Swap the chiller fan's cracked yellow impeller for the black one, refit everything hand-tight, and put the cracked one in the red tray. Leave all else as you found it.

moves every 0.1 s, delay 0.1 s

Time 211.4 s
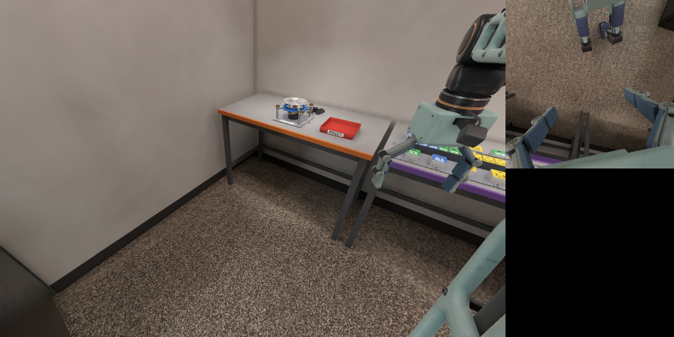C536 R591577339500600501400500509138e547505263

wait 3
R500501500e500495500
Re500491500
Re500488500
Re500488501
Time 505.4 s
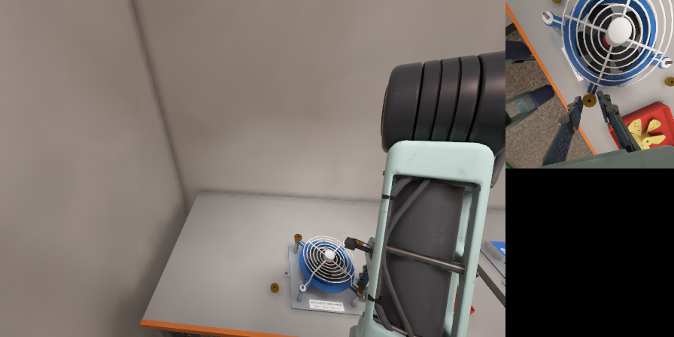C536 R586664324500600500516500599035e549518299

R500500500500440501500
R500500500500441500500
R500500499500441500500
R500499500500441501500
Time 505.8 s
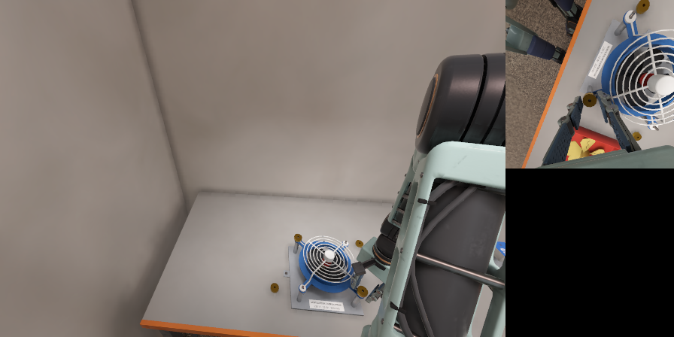C536 R586664324501600500432500574035e556517295

R500499500500440501500
R500500500500440500500
R500501500500440500500
R500500500500441501500
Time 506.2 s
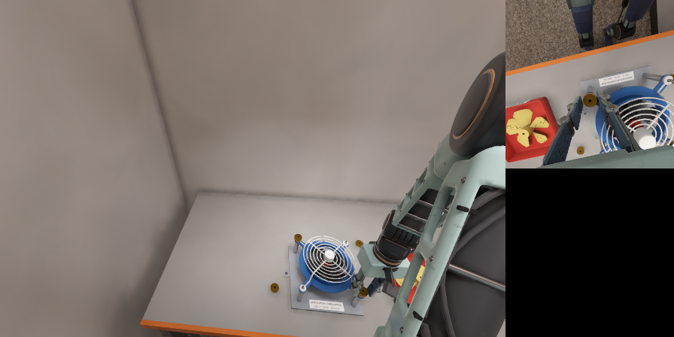C536 R586664324500600500400500492035e562516291

R500500499500441501500
R500500499500440500500
R500500500500441500500
R500500500500441500500e511502493
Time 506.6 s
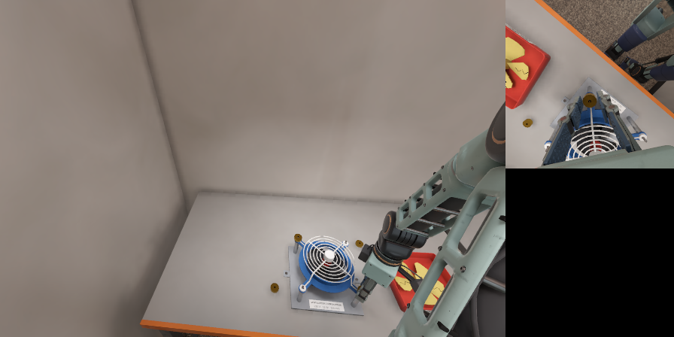C536 R586664324500600500444500417035e569516286

R500500500500441500500
R499500500500441501500
R500500500500440501500
R501500500500440500500
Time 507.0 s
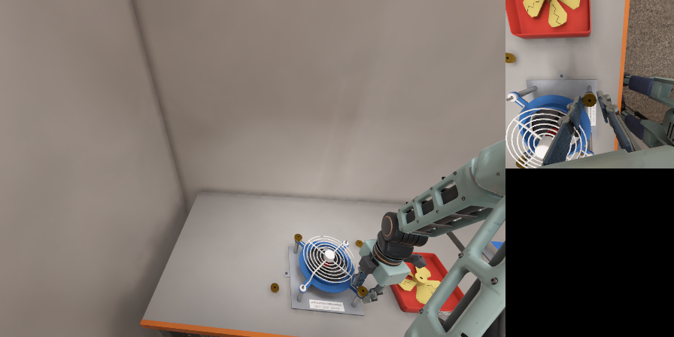C536 R586664324500600500529500404035e575517283

R500500500500440500500
R499500500500445500485
R500500500500466500500
R500500499500487501500
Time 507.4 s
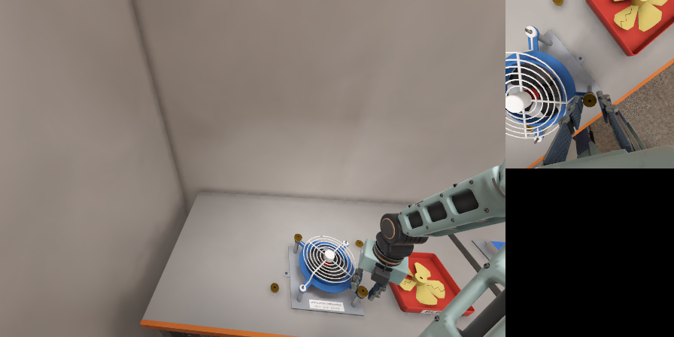C536 R586664324501600500590499457031e581518279

hold
R500500500500501500500
R500500500500501500492
R500500500500505500500
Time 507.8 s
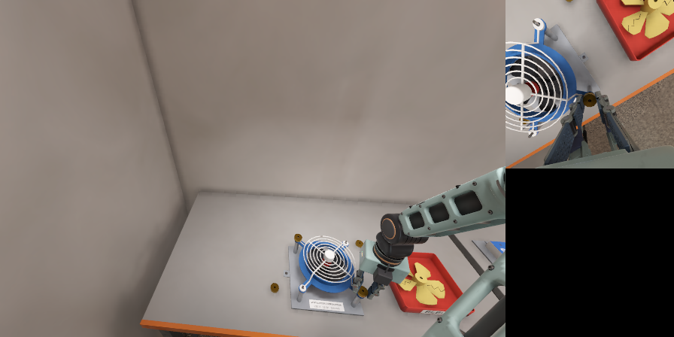C536 R586664324500600500592500461027e582519278

R500500500500525500500
R500500500500547500500
R500500500500558499500
R500500500500560499500
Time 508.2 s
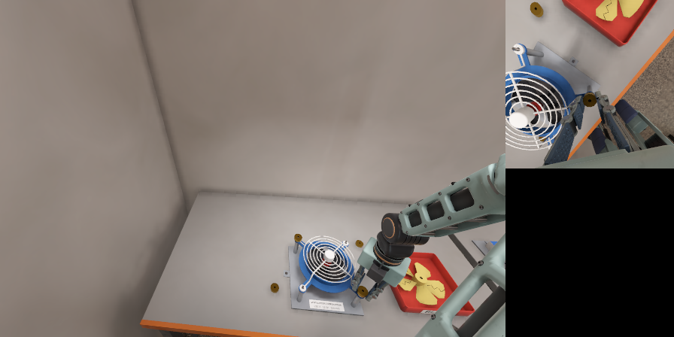C536 R586664324500600500564500423027e580518280

R500500500500559500500
R500500500500560500500
R500500500499560499500
R500500500499560499500
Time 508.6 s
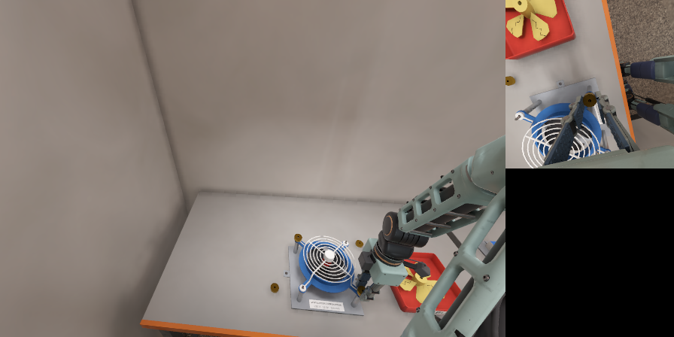C536 R586664324500600500480500402027e573517284

R500500500500560499500
R500500500500559500500
R500500500500559500500
R500500500499559499500
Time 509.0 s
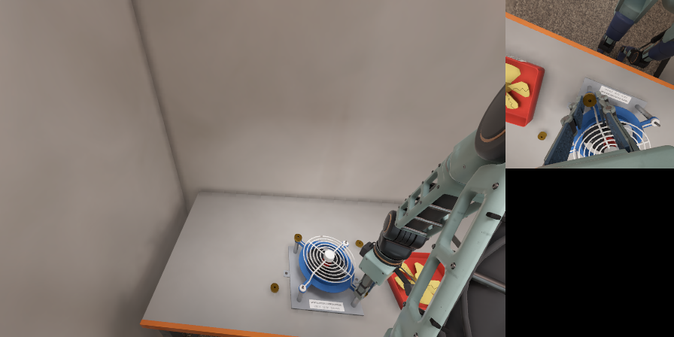C536 R586664324500600500411500455027e567516288

R500500500499559500500
R500500500500560499500
R500500500500559499500
R500500500500560500500
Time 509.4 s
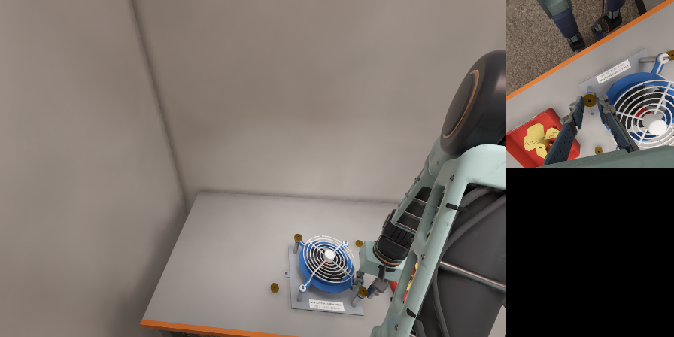C536 R586664324500600500409500542027e561516292

R500500500500559499500
R500500500499559499500
R500500500500559500500e481504513
R500500500500560500500
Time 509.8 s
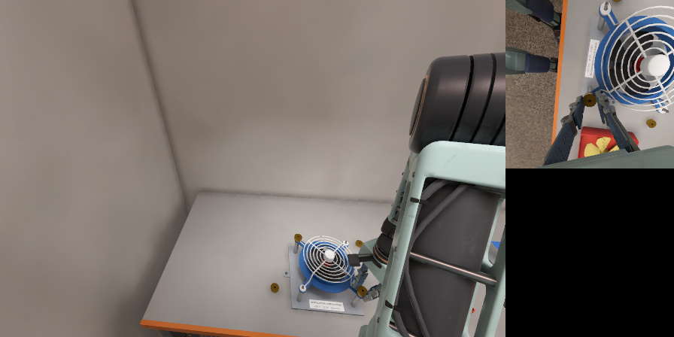C536 R586664324500600500476500597027e554517296

R500500500499560499500
R500500500499559499500
R500500500499559500500
R500500500500559500500
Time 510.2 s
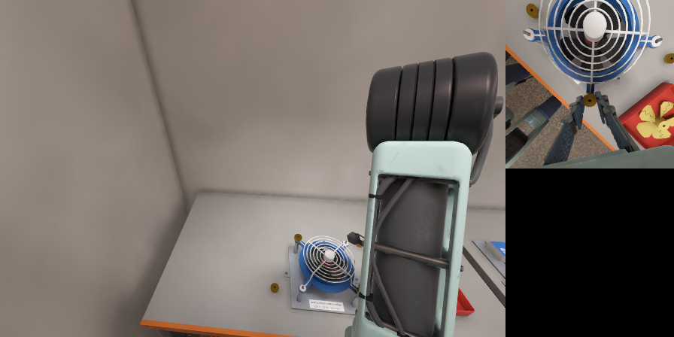C536 R586664324500600500561500579027e546519301

R500500500500560499500
R500500500499560499500
R500500500499559499500
R500500501500555499500
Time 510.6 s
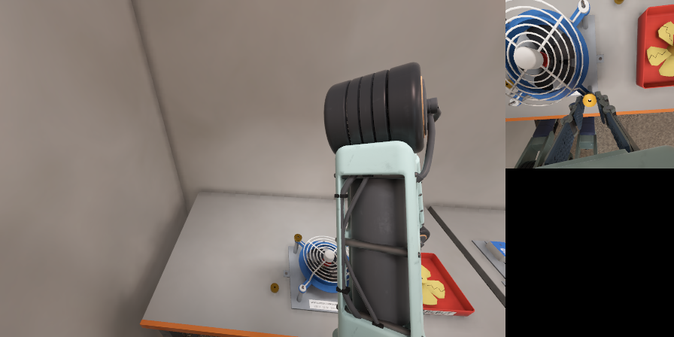C536 R586664324500600500600500502027e538523306

R500500501500535499500
hold
hold
hold
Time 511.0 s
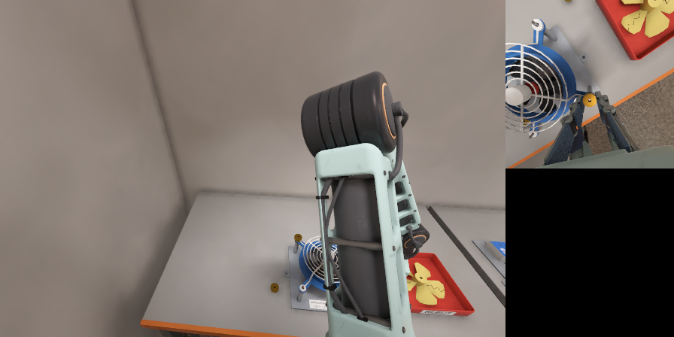C536 R586664324500600500592500460027e533526310

R500500501500499500510
R500500501500499500508
R500500499
hold
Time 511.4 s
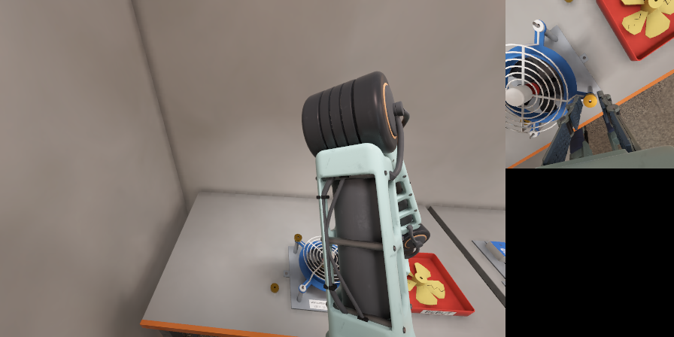C536 R586664324499600500592501461035e533526310

R500500499500487499500
R500500500500463500500
R500500500499446500500
R500500500500441500500
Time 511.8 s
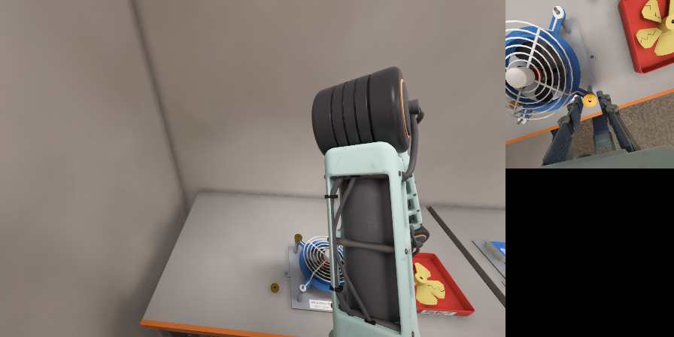C536 R586664324500600500600500496035e535524308

R500500500500440501500
R501500499500440501500
R501500500500440500500
R499500500500441500500
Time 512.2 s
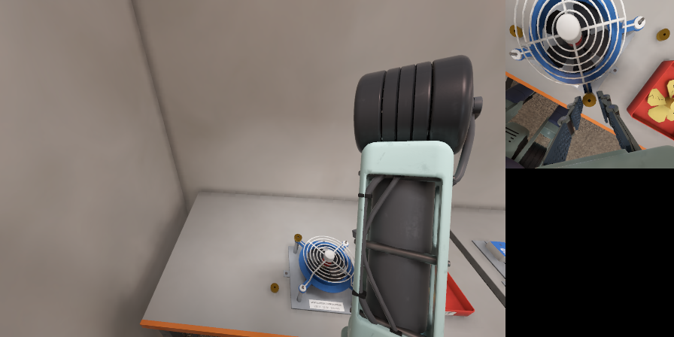C536 R586664324500600500565500576035e544520303

R499500500500441501500
R500500500500440501500
R501500500500440501500
R500500500500440500500
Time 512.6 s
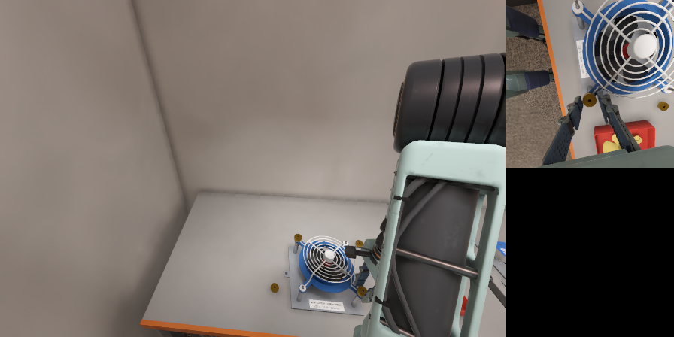C536 R586664324500600500482500598035e551518298

R500500500500440500500
R500500499500441501500
R500499500500441501500
R500499500500441500500
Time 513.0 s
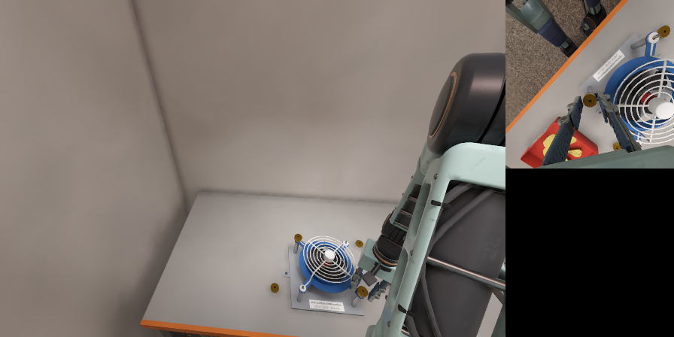C536 R586664324500600500412500547035e558516293

R500500500500440500500
R500501500500440501500
R500500500500441501500
R500500500500441500500
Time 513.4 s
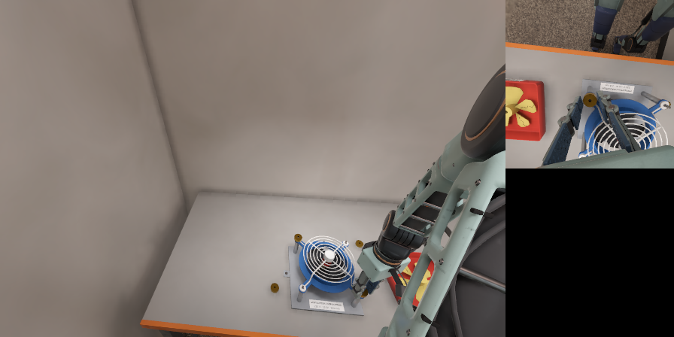C536 R586664324500600500408500460035e565516289

R500500500500441500500
R500501500500441501500
R500500500500441501500
R500500499500441500500
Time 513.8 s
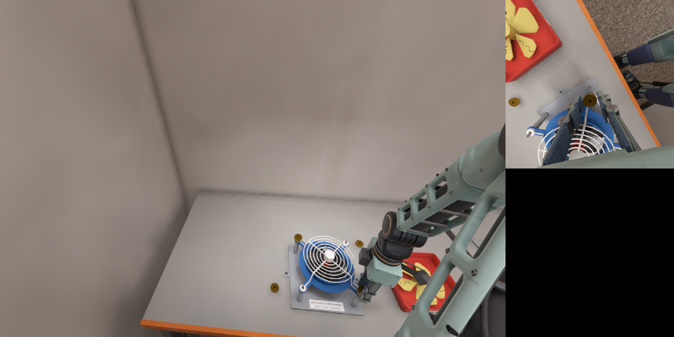C536 R586664324500600500474500403035e571517285

R500500499500441500500
R500500500500440500500
R500500500500440501500e513503491
R499500500500440501500
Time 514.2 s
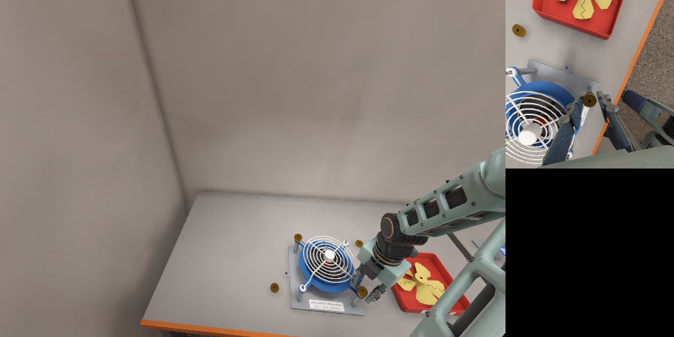C536 R586664324500600500559500419035e577518281

R500500501500454500485
R500500500500478500500
R500500500500494500500
hold
